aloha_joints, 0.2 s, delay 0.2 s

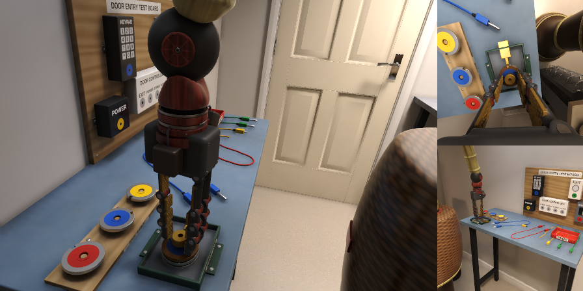R joints -20 15 41 104 0 20 -70, 457 158 57, 0 0 -100, -100 -1 0, 36. Torso joints 324. Camera 286 455 372, 33 -84 -43, -91 -40 7
[-0.354, 0.268, 0.712, 1.810, -0.002, 0.344, -1.225, 0.27, 0.324]

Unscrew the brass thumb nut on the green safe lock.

[-0.354, 0.266, 0.714, 1.810, -0.004, 0.342, -0.312, 0.27, 0.324]
